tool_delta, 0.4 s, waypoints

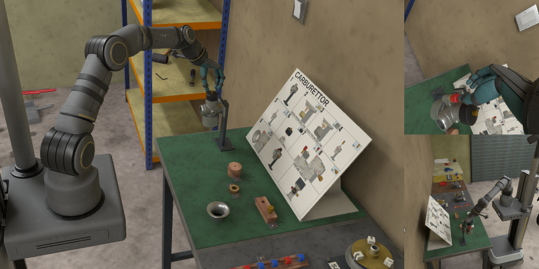R 79 685 1289, 15 97 -20, 82 -1 57, 26, tips 16 19 106, 20 58 105, 6 58 105. Base. Camera 903, 4 56 82, 100 -6 0

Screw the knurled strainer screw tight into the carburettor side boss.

R498501495500500501501t497500499i500501500m500502500 B500500500
